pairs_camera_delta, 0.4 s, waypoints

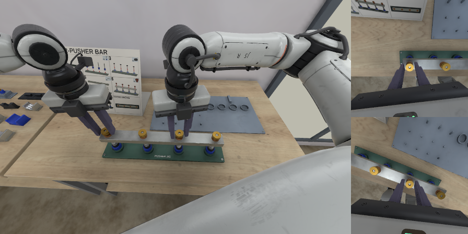R 12 52 411, 0 65 76, 98 -14 12, 35. L -235 45 417, 0 64 77, 99 -8 7, 35. Base. Head -20 50. Camera 481, 0 -64 -77

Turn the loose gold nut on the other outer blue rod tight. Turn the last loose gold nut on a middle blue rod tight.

R: position x=+0 y=+0 z=+0 rotation rx=+0.0 ry=-28.1 rz=-33.3 | L: position x=+0 y=+0 z=+0 rotation rx=+0.1 ry=-28.1 rz=-33.2 | base forward=+0 left=+0 turn_left=+0.0 | head pan=+0.1 tilt=+0.0
